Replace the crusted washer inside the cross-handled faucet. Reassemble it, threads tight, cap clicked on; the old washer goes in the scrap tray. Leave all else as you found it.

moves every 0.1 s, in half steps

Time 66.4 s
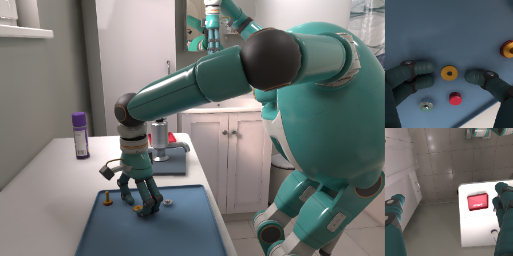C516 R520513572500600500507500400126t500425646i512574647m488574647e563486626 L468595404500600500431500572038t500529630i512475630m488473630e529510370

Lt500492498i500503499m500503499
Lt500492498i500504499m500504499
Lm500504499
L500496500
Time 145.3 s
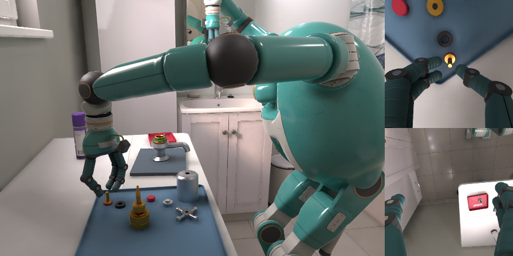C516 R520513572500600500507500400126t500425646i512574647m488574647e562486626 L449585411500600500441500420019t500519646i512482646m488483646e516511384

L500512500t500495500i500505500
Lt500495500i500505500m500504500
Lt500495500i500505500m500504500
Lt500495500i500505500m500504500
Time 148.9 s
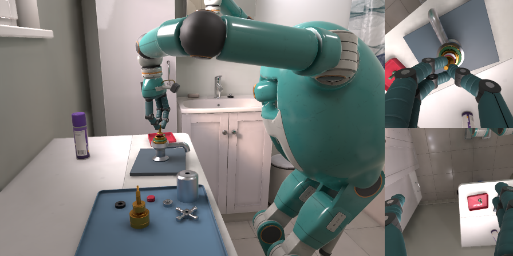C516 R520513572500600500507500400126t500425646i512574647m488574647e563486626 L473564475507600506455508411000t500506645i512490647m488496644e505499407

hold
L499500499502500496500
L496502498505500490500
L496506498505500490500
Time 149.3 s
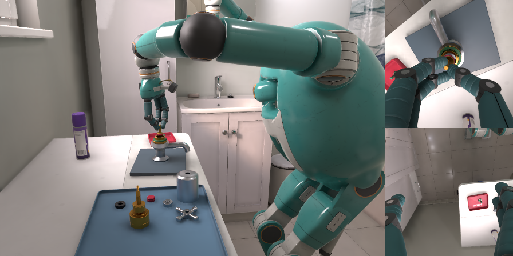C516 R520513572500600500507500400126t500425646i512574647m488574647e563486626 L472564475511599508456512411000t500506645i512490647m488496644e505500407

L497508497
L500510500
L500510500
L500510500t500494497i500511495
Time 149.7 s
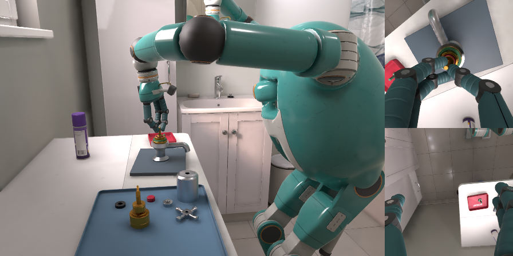C516 R520513572500600500507500400126t500425646i512574647m488574647e563486626 L472566475512599508456513411000t500506645i512490647m488496644e505502407

L500510500
L500510500
L500508500
L500508500
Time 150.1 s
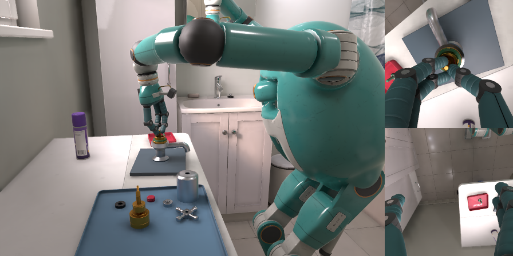C516 R520513572500600500507500400126t500425646i512574647m488574647e563486626 L472569475512599508456513411000t500506645i512491647m488496644e505503407

L500510500
L500508500t500497499i500505498m500501500
Lt500499500i500501500m500500501
L500500500t500502500i500499500m500498500
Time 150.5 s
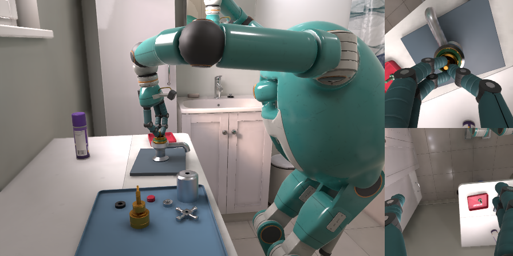C516 R520513572500600500507500400126t500425646i512574647m488574647e563486626 L472569475512599508456513411000t500506645i512490647m488495645e505504407

Lt500503500i500498500m500497500
Lt500505500i500497499m500496499
Lt500511500i500493499m500491500
Lt500514500i500492499m500491501
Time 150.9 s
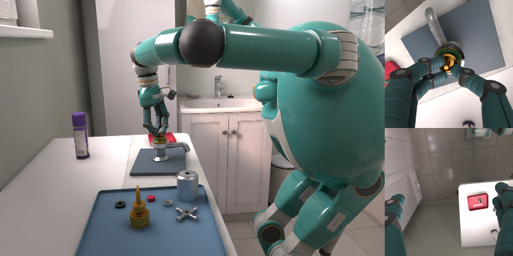C516 R520513572500600500507500400126t500425646i512574647m488574647e563486626 L472569475512599508456513411010t500514645i512485647m488489644e505504407

Lt500512500i500495500m500492502
Lt500504500
L500490500t500499500m500497501
L500478500
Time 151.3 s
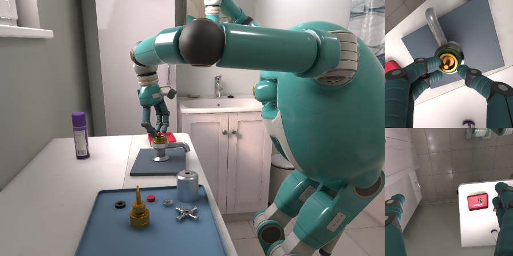C516 R520513572500600500507500400126t500425646i512574647m488574647e563486626 L472568475512599508456513411021t500520645i512481647m488483646e505503407

L500466494i500501500
L499458484499502501500t500501500i500499500m500497500
L500458465497504503500t500510500i500490500m500489500
L501464442497506503500t500515500i500485500m500484500
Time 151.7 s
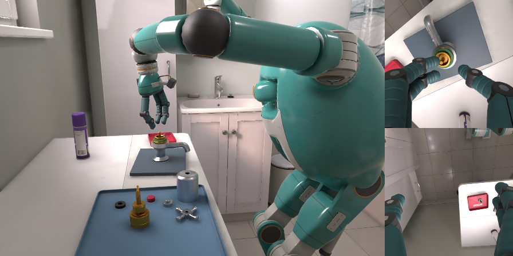C516 R520513572500600500507500400126t500425646i512574647m488574647e563486626 L472560469511599507454511412031t500525645i512476647m488477646e506499404

L500472419498506504500
L501480402
L502488395499504501500
L500494392497506503500
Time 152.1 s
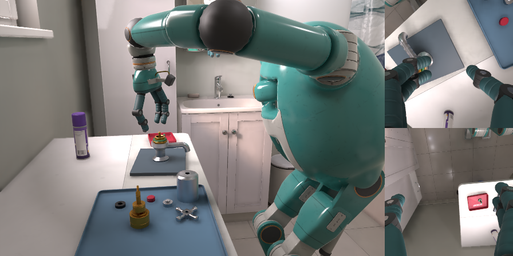C516 R520513572500600500507500400126t500425646i512574647m488574647e563486626 L472556450509599506451509413051t500534645i512467647m488467646e514496389

L500500392497506503500
L500502392497504503500
L501504391498504504500
L501508391498506504500e552496450
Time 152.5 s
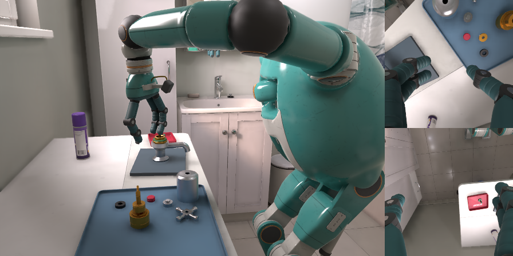C516 R520513572500600500507500400126t500425646i512574647m488574647e563486626 L472556423506600504447507415051t500535645i512466647m488466646e525497375

L500514392497506503500e552496456
L499516395497504503500
L499520401497504503500
L499522409498504504500
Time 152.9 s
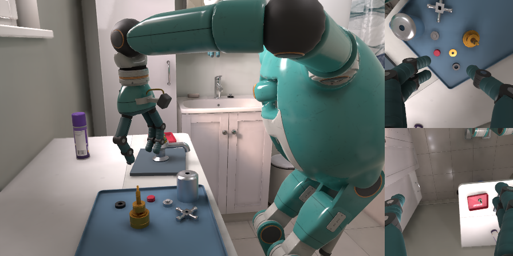C516 R520513572500600500507500400126t500425646i512574647m488574647e563486626 L472560401504600502444504417051t500535645i512466647m488466646e536497367

L499524425498504504500
L501524442497504506500
L500522462496504504500
L501520480497504503500
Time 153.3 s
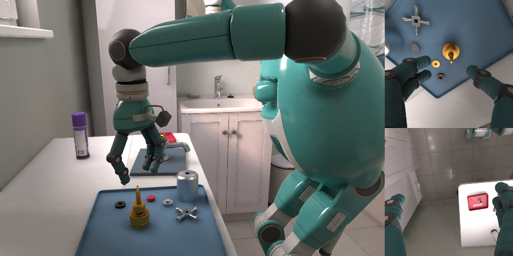C516 R520513572500600500507500400126t500425646i512574647m488574647e563486626 L472565389501600500441501419051t500535645i512466647m488466646e541498363

L500514494500504503500
hold
hold
L499502501
L497512500
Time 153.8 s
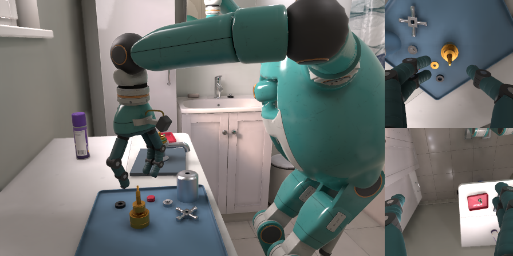C516 R520513572500600500507500400126t500425646i512574647m488574647e563486626 L472566389500600500440500420051t500535645i512466647m488466646e542499363

L499526499
L500544500
L500556500
L500562500
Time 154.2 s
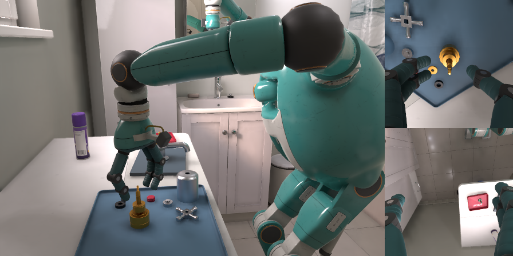C516 R520513572500600500507500400126t500425646i512574647m488574647e563486626 L472575389500600500440500420051t500535645i512466647m488466646e541502363

L500560500e490516504
L500548500
L500534500t500496500i500504500m500504500
L500524500i500505500m500505500
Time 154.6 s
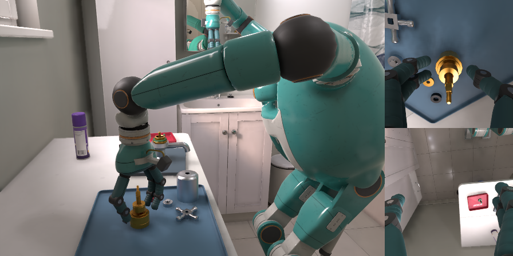C516 R520513572500600500507500400126t500425646i512574647m488574647e563485626 L472586389500600500440500420050t500534645i512467647m488467646e539506363

L500514500t500496500i500505500
L500506500t500496500i500505500m500505500
Lt500496500i500505500m500505500
Lt500496500i500505500m500505500
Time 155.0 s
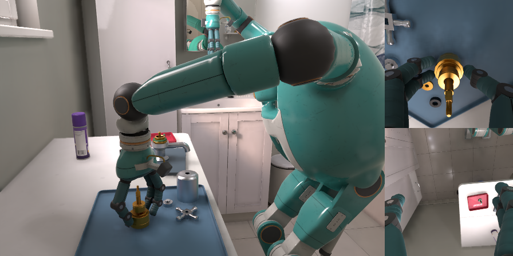C516 R520513572500600500507500400126t500425646i512574647m488574647e563485626 L472588389500600500440500420039t500529645i512473647m488473646e539506363

Lt500501500i500505500m500505500
Li500505500m500505500
Lt500495499i500504499m500503499
L500500500t500481494i500512496m500511496
Lt500470488i500520492m500520492
L500498500t500468486i500523490m500523491
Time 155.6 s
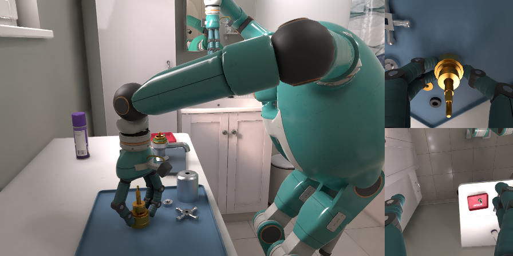C516 R520513572500600500507500400126t500425646i512574647m488574647e563485626 L472588389500600500440500420032t500526645i512477646m488477646e539506363

L500486506500494500500i500524491
L501472513500490500500
L500460530500486500500t500470487
L502456550500482500500
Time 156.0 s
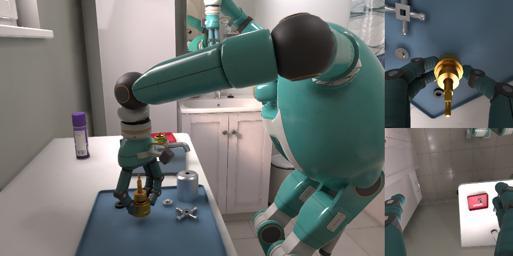C516 R520513572500600500507500400126t500425646i512574647m488574647e563485626 L472582393500600500447500415032t500526644i512478646m488477646e539505364

L502454571500482500500
L502454585500482500500
L502456595499482499500
L502458601500482500500e460482533
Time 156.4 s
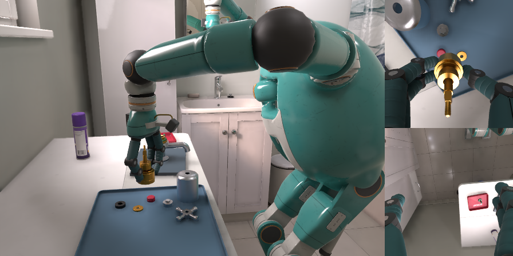C516 R520513572500600500507500400126t500425646i512574647m488574647e563485626 L473573413500600500460500409032t500526644i512477646m488477646e533502368

L502460603500482500500
L502462603500480500500
L503468605501480499500
L503468605501482499500
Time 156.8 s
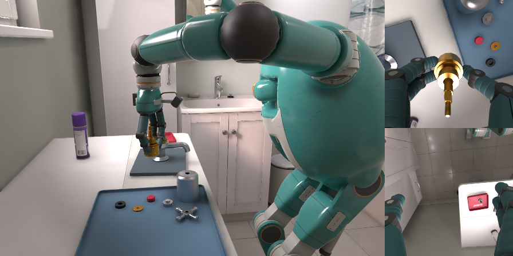C516 R520513572500600500507500400126t500425646i512574647m488574647e563485626 L473566436500600500473500404032t500526644i512477646m488477646e523499378

L503470605500482500500
L502472603500482500500e453484567
L502476603500482500500e457484569
L502482601500480500500e461490570
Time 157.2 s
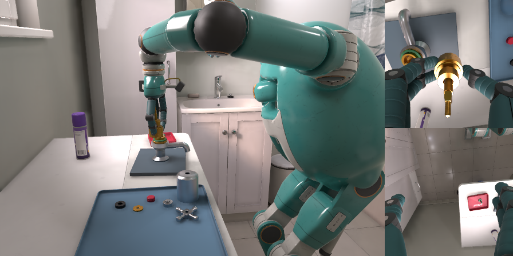C516 R520513572500600500507500400126t500425646i512574647m488574647e563486626 L474560459500600499487499401032t500526644i512477646m488477646e512497392

L501488588503480500500e469494564
L501494569503482500500
L502502550500482500500
L502506538500482500500
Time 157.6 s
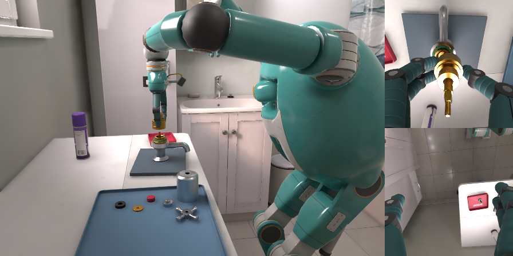C516 R520513572500600500507500400126t500425646i512574647m488574647e563486626 L474560473500600500502500400032t500526644i512477646m488477646e507496405

L500510521500482500500
L500510508500482500500
L500504503
hold
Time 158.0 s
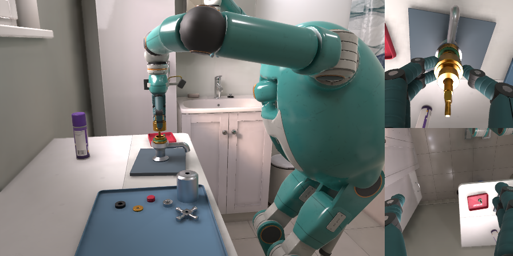C516 R520513572500600500507500400126t500425646i512574647m488574647e563486626 L474562475500600500511500401032t500526644i512477646m488477646e505497408

hold
L500500500501498501500
L501504499
L501508499500498500500
L501508501
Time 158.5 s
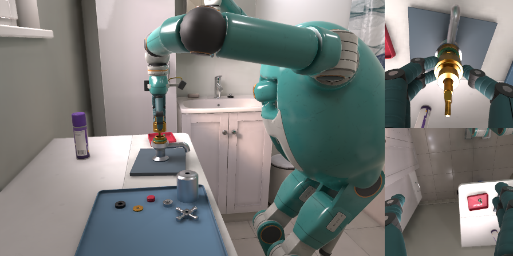C516 R520513572500600500507500400126t500425646i512574647m488574647e563486626 L474563475500600500513500401032t500526644i512477646m488477646e505498407

L501508501
L500508500
L500508500
L500508500
